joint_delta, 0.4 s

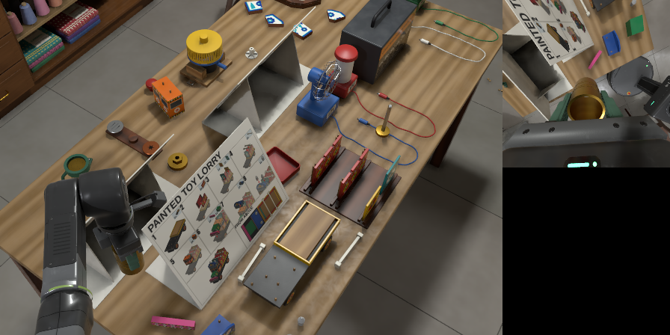R joints -9 34 61 0 85 -109, 619 28 351, 0 0 -100, -88 -47 0, 54. Torso joints 494. Base. Camera 67 -194 1379, 59 -3 -80, -5 -100 0

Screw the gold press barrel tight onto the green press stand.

R499501498500502501492 B521518484
